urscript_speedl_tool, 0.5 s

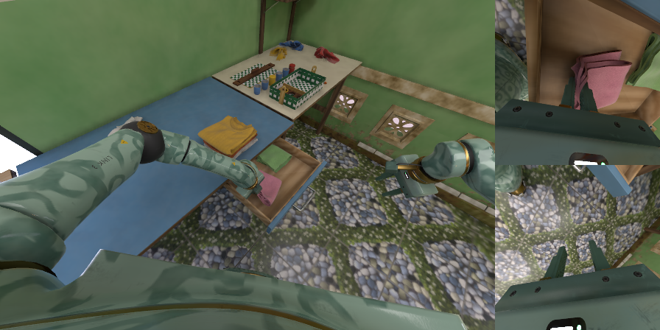R 450 482 260, -2 98 21, -10 -21 97, 42. L 30 648 332, 20 96 22, 65 -29 70, 10. Base. Head 9 54. Camera 1370, 0 81 58, 100 0 0

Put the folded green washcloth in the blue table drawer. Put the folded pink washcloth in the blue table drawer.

speedl(in_tool([0.000, 0.000, 0.000, 0.00, 0.00, 0.00]), a=5) # right
rq_move(157) # right
speedl(in_tool([0.000, -0.011, -0.001, -0.33, 0.00, 0.00]), a=5) # left
rq_move(242) # left
set_base([0.000, 0.000, 0.000])
set_head([0.00, 0.00])
